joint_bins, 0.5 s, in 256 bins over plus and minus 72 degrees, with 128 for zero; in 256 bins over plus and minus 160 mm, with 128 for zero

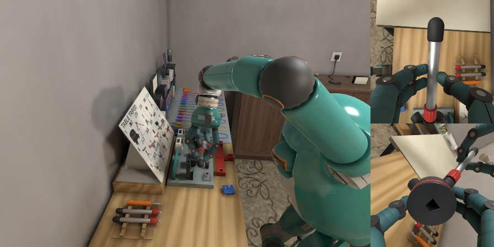R joints 109 74 -90 118 -17 23 133, 446 6 255, 1 92 -39, 50 33 80, 56, tips 0 -38 145, 12 35 146, -12 35 146. L joints 155 50 -112 104 -61 90 69, 446 130 309, 8 37 -92, 100 -3 7, 9, tips 0 14 144, 12 -12 146, -12 -12 146. Torso joints 416. Base. Camera 453 751 747, 6 -88 -47, -100 -8 1

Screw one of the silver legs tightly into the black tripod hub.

129 128 128 128 128 128 128 83 128 128 128 128 128 128 128 128 128 127 136 141 162 91 126 159 0 128 128 128 128 128 128 128 128 128 127 128 128 128
